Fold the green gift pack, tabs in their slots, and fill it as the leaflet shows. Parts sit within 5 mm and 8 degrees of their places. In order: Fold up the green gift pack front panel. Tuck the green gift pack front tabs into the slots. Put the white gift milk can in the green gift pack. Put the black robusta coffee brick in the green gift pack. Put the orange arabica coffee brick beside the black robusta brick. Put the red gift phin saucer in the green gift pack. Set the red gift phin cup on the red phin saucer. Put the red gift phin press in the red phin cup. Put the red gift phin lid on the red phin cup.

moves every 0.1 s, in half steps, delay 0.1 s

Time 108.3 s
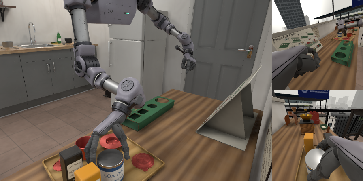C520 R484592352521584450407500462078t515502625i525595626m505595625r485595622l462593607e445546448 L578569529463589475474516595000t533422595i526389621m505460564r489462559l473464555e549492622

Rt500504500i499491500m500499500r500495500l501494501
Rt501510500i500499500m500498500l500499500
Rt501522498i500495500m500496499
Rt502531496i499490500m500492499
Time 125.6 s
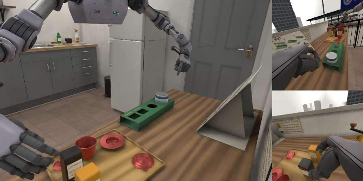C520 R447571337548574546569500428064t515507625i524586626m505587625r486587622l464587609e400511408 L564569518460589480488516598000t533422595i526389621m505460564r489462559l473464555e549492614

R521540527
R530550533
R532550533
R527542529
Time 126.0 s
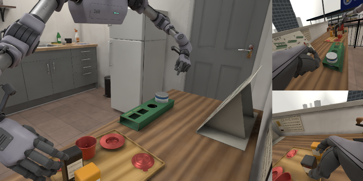C520 R452580343548574547569500428064t515507625i524586626m505587625r486587622l464587609e401518413 L564569518460589480488516598000t533422595i526389621m505460564r489462559l473464555e549492614

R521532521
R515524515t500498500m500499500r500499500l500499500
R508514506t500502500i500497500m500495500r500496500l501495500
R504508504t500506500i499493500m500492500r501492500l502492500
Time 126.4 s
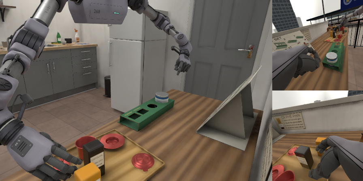C520 R456587347548574546569500428065t515507625i524586626m505586625r486586622l464586609e403520415 L565569518460589480488516598000t533422595i526389621m505460564r489462559l473464555e549492614

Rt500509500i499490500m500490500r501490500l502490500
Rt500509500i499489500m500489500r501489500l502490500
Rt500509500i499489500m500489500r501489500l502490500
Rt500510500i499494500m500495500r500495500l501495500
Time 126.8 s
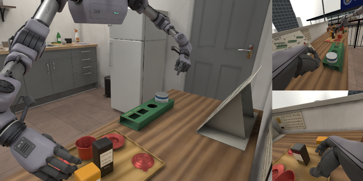C520 R457587348548574546569500428044t515516625i523575626m505574625r487574622l466574609e403521415 L564569518460589480488516598000t533422595i526389621m505460564r489462559l473464555e549492614

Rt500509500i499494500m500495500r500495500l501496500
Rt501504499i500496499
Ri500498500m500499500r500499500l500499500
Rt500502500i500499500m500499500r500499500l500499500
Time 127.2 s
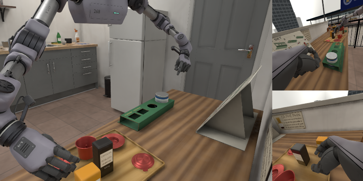C520 R457587348548574546569500428029t515524625i522568626m505568626r487569622l467569609e403521415 L564569518460589480488516598000t533422595i526389621m505460564r489462559l473464555e549492614

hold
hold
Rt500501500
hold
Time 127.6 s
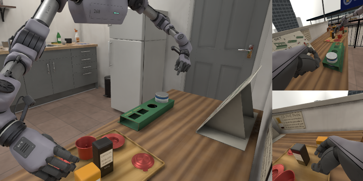C520 R457587348548574546569500428026t515526625i522567626m505568625r487568622l467569609e403521415 L564569518460589480488516598000t533422595i526389621m505460564r489462559l473464555e549492614

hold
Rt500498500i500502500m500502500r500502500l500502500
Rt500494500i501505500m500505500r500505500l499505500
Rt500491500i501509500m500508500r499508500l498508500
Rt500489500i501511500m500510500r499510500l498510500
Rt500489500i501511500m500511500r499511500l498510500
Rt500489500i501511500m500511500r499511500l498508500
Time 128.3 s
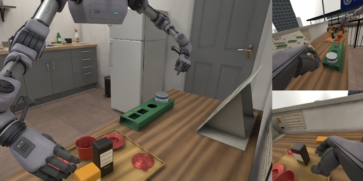C520 R457587348548574546569500428042t515518625i523576626m505575626r487575622l466576610e403521415 L564569518460589480488516598000t533422595i526389621m505460564r489462559l473464555e549492614

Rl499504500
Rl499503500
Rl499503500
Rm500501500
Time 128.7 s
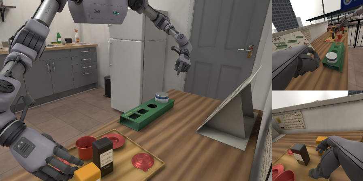C520 R457587348548574546569500428064t515508625i524586626m505586626r486586622l464586610e403521415 L564569518460589480488516598000t533422595i526389621m505460564r489462559l473464555e549492614

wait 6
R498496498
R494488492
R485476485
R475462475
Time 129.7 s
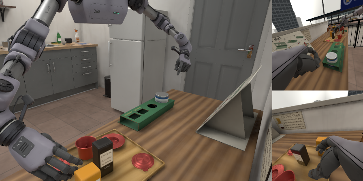C520 R456586347548574546569500428064t515507625i524586626m505587625r486586622l464587610e403520415 L565569518460589480488516598000t533422595i526389621m505460564r489462559l473464555e549492614

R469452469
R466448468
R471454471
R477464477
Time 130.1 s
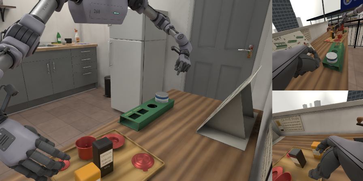C520 R450577341548574546569500428064t515507625i524586626m505587625r486586622l464587610e400515411 L564569518460589480488516598000t533422595i526389621m505460564r489462559l473464555e549492614

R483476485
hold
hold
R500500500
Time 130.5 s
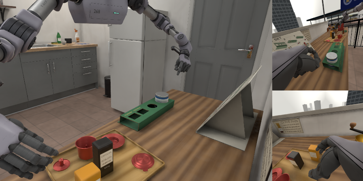C520 R446571338548574546569500428064t515507625i524586626m505587625r486586622l464587610e399512408 L564569518460589480488516598000t533422595i526389621m505460564r489462559l473464555e549492614

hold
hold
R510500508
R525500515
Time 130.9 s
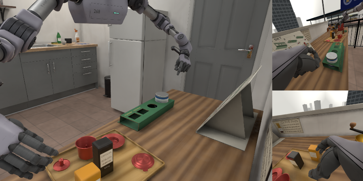C520 R447571338548574546569500428064t515507625i524586626m505587625r486586622l464587610e399512409 L564569518460589480488516598000t533422595i526389621m505460564r489462559l473464555e549492614

R543502526500502500500
R558502533
R564502539500502500500
R562500537500504500500
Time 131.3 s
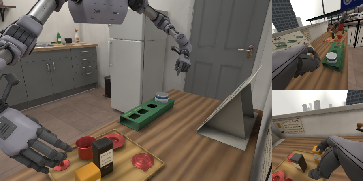C520 R455571343548574546569500427064t515507625i524586626m505587625r486586622l464587610e396518414 L564569518460589480488516598000t533422595i526389621m505460564r489462559l473464555e549492614

R549498530
R531500521
R514500507
R504500502
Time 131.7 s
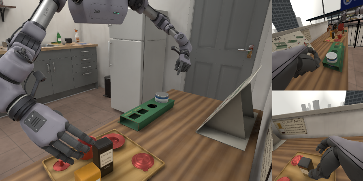C520 R465571349549575545567500426064t515507625i524586626m505587625r486586622l464587610e396524420 L565569518460589480488516598000t533422595i526389621m505460564r489462559l473464555e549492614

hold
hold
R506512508
R517528515
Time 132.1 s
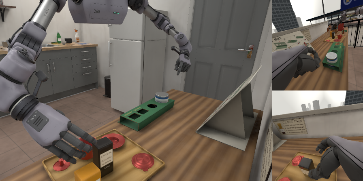C520 R466572350549574545567500426064t515507625i524586626m505587625r486586622l464587610e397524420 L564569518460589480488516598000t533422595i526389621m505460564r489462559l473464555e549492614

R527542525
R533550530500498500500
R531550531
R527544525500500500500
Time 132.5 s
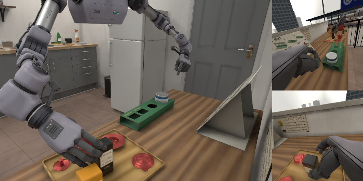C520 R473582356549574546568500427064t515507625i524586626m505587625r486586622l464587610e402529424 L565569518460589480488516598000t533422595i526389621m505460564r489462559l473464555e549492614

R521532519
R515522513i500499500m500498500r500498500l500499500
R506510506t500504500i500496500m500495500r500495500l501495500
R504504502t500507500i499492500m500491500r501492500l502492500
